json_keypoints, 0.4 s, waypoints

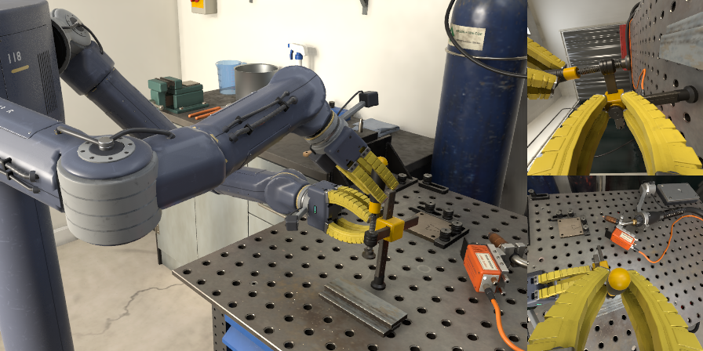R 765 -94 234, 65 26 -72, 44 -89 8, 18. L 766 -40 131, 75 -66 3, 2 -3 -100, 21. Camera 653 -955 618, -10 91 -39, 99 11 0
{"right": {"points": [687.2, -125.3, 320.3, 756.4, -77.3, 232.7, 773.3, -111.5, 235.6]}, "left": {"points": [675.9, 38.3, 126.4, 766.8, -41.0, 110.0, 765.8, -39.9, 151.0]}}

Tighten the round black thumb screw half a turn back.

{"right": {"points": [666.8, -150.1, 299.2, 734.4, -79.5, 220.7, 766.2, -144.7, 223.0]}, "left": {"points": [659.8, 33.1, 124.2, 752.3, -45.2, 99.0, 747.4, -47.2, 158.9]}}
